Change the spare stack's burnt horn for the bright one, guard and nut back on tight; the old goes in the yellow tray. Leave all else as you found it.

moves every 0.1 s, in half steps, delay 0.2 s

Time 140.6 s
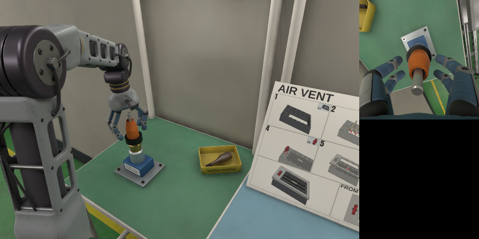C533 R453625432505600494422501438068t518458647i518542647m482541647r482459646e441531346

R492520488494412489500
R495508482498400496500
R496500486500432500500
R498500496500474500500
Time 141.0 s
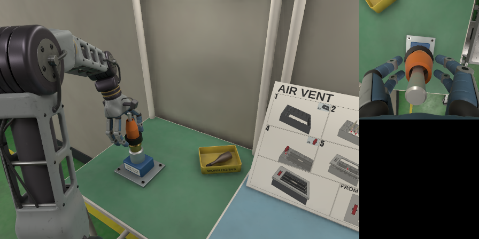C533 R452631431520598492464500407068t518458647i518542647m482541647r482459646e439531347

hold
R500500500
Rt500502500i500498500m500498500r500502500
R500500500500504500500t500505500i500495500m500495500r500505500
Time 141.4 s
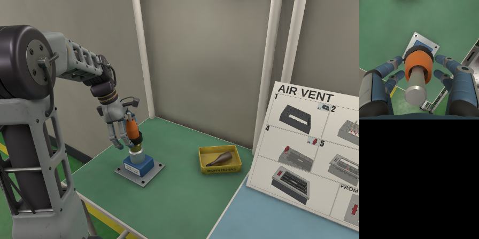C533 R451631429522597499494500400068t518458647i518542647m482541647r482459646e439530342

R500500500500506500500t500508500i500492500m500491500r500509500
R499500501500506500500t500510500i500489500m500489500r500511500
R500500503500506500500t500511500i500488500m500488500r500512500
R501500501500506500500t500501500i500499500m500497500r500504500
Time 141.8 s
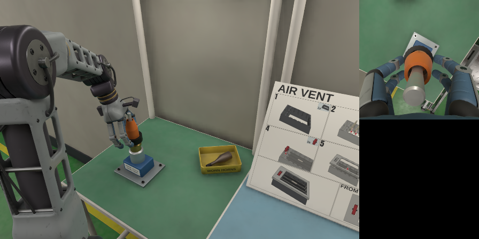C533 R451631429522597498490500400055t518464647i518535647m482534647r482466646e439530343

R501500501500514500500t500509498i500487497m500491498r500509498
R503500508501552501500t501517495i500474492m500481493r500519494
R505500515501592501500t501524492i500466488m500473489r500527489
R511500518500614500500m500479492r500520492
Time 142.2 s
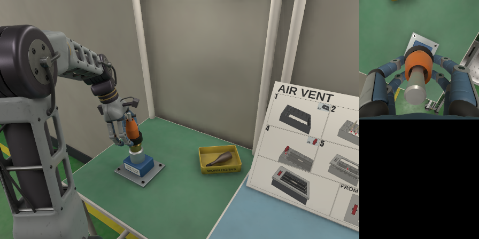C533 R451631430522598496481501402053t518465647i518534647m482526646r482474646e439530344

R515500516500618500500t500527492i500464488m500487495r500513495
R516498512500618500500m500494499r500506499
R517498508500616500500
R519500503500616500500
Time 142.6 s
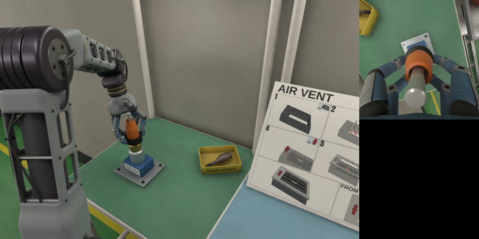C533 R454631433510598480410500457051t518467646i518534646m482506639r482494639e442534356

R520500499501618499500
R519500493501618499500
R518500489500616500500
R515500486500616500500
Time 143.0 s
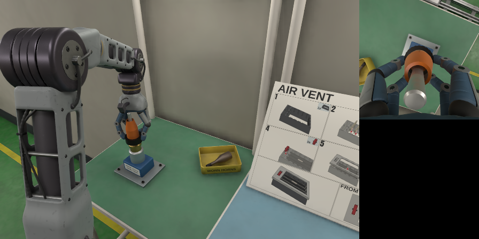C533 R457631433494598479405501531051t518467646i518533646m482506640r482494640e445535358

R512500484500618500500
R507500480500618500500
R503500479500616500500
R499502477501616499500
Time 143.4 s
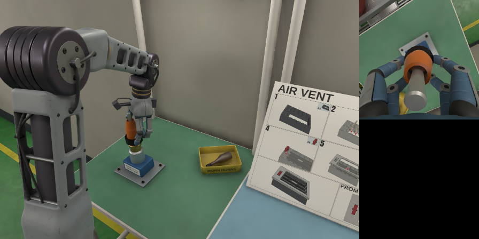C533 R460631431480598491462501593051t518467646i518533646m482506640r482494640e448533353

R495502479501618499500
R490502481500616500500
R488502484500612500500
R485502487500604500500
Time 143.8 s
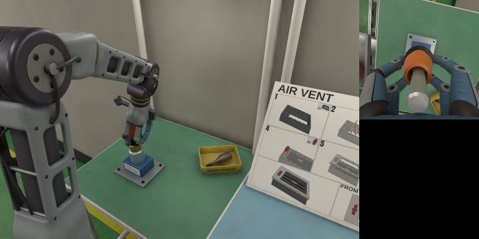C533 R460631427481598510546500589051t518467646i518534647m482506640r482494640e445530340

R485502489501598499500
R484502494500594500500
R484502497500590500500
R486502498500586500500
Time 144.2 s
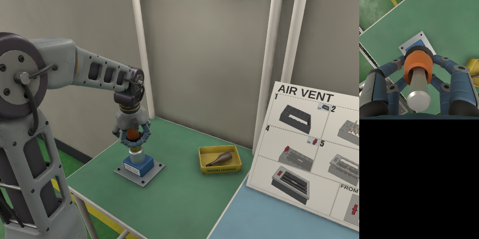C533 R458631424493598521594500533051t518467646i518534647m482506640r482494640e441528329

R484502499500586500500
R485502502500588500500
R486502506500590500500
R488500508500592500500
